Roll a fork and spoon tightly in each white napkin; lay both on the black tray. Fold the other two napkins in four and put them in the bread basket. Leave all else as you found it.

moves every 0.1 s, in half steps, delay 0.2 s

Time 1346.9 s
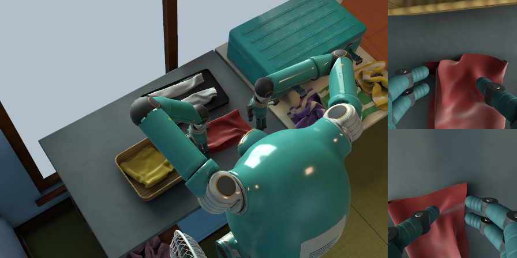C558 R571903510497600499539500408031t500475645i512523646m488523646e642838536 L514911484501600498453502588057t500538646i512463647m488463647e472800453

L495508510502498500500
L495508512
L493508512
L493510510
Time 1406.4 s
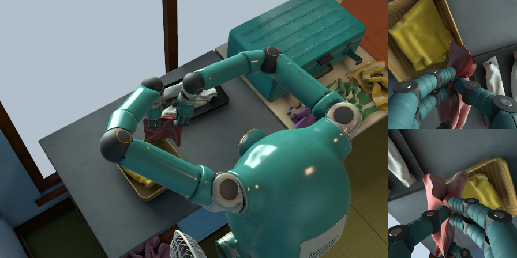C558 R496864488479598503519507402000t500489645i512503646m488503646e574817520 L474864484497600508481491598000t500509645i512496646m488496646e457779412

hold
hold
R500500500
hold
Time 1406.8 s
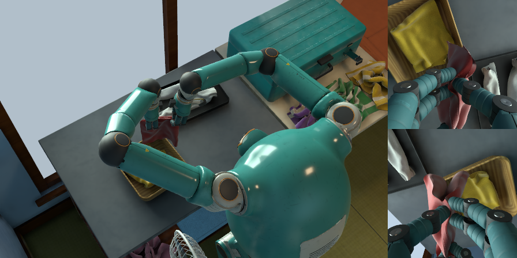C558 R494864488478598503523508403000t500489645i512503646m488503646e572817519 L472864483496600509477491597000t500509645i512496646m488496646e456780409

hold
R484500501502490502500 L487498493502490500500e501494488
R468500504504480502500 L473498488504480500500
R460498503504476502500 L465500485504476500500
R460500503504476502500 L465502483504476500500
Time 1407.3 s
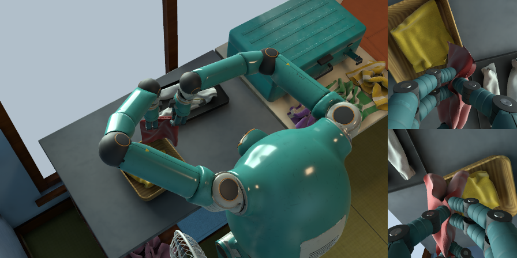C558 R492864489477597502525508404000t500489645i512503646m488503646e572817518 L471864482496600509475490596000t500509645i512496646m488496646e456779408

R461500507504476504500 L469500486504476500500
R465500509504476504500 L471498490504476502500
R465500509504476504500 L471500492504476502500
R465500509504476504500 L473500492504476500500
